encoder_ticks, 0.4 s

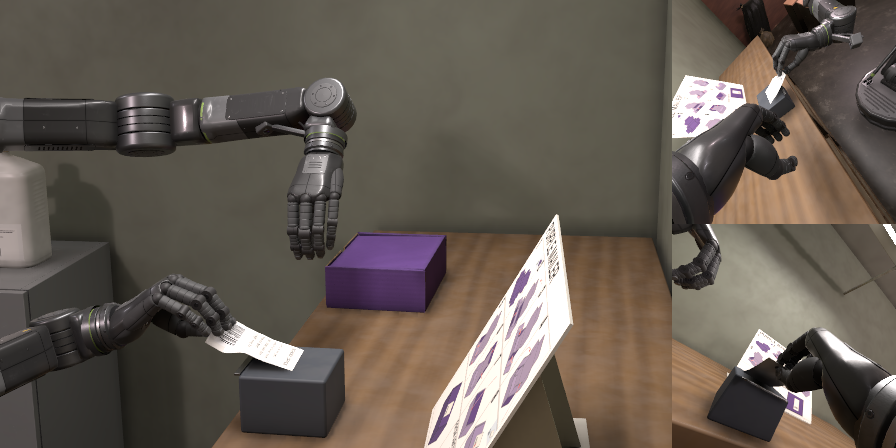R joints 43 10 -80 91 -63 -77 94, 536 50 967, 93 1 -37, 37 1 93, 0, tips 15 43 123, 22 53 125, 4 54 125, -12 50 121, -28 51 109. L joints 85 34 -69 38 110 -94 -85, 585 298 1012, 0 -1 -100, 1 100 -1, 34, tips 15 -22 124, 21 -71 125, 4 -71 125, -12 -72 122, -27 -74 109. Torso joints 321. Base. Camera 984 -1185 1398, -23 95 -22, 97 23 -2
2534,2162,1133,3086,1326,1175,3113,0,15,43,123,22,53,125,4,54,125,-12,50,121,-28,51,109,3018,2436,1265,2477,3301,974,1082,34,15,-22,124,21,-71,125,4,-71,125,-12,-72,122,-27,-74,109,321,0,0,2048

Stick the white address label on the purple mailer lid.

2546,2175,1147,3221,1346,1129,3000,0,17,59,116,20,41,120,4,49,123,-12,49,120,-27,51,109,3018,2435,1265,2476,3301,974,1081,34,15,-22,124,21,-72,126,4,-71,125,-12,-73,122,-27,-74,109,320,0,0,2048
